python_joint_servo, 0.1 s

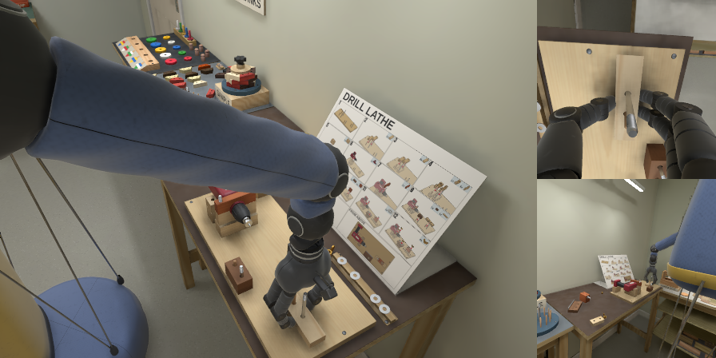R joints 79 81 -113 90 -57 -2 -77, 534 -756 47, -3 0 -100, -100 7 3, 31, tips 0 -27 176, 15 27 178, -15 27 178. Torso joints 938. Base. Camera 244 -1098 749, 41 66 -63, 85 -53 0
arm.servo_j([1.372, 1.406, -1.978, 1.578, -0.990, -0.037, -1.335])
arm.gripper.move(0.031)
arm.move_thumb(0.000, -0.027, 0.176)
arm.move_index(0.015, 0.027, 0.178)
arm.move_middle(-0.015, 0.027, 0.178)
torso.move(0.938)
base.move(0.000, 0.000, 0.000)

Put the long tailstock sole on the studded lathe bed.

arm.servo_j([1.358, 1.402, -1.981, 1.573, -0.971, -0.039, -1.336])
arm.gripper.move(0.016)
arm.move_thumb(0.000, -0.005, 0.168)
arm.move_index(0.015, 0.009, 0.172)
arm.move_middle(-0.015, 0.008, 0.172)
